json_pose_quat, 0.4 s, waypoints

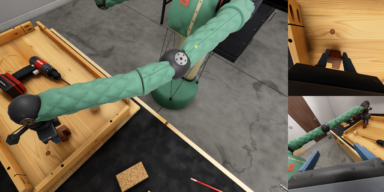R 565 -337 369, 29 89 -36, 91 -38 -18, 110. L 1104 21 75, 9 -2 -100, -21 -98 0, 41. Camera 1017 389 689, -40 -32 -86, -67 74 3
{"right": {"position": [0.565, -0.337, 0.369], "rotation": [0.376, -0.712, -0.413, -0.425], "gripper": 0.110}, "left": {"position": [1.104, 0.021, 0.075], "rotation": [0.006, 0.993, -0.106, 0.046], "gripper": 0.041}}

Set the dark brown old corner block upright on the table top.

{"right": {"rotation": [0.376, -0.712, -0.414, -0.425]}, "left": {"position": [1.104, 0.022, 0.073], "rotation": [0.008, 0.993, -0.105, 0.055], "gripper": 0.067}}
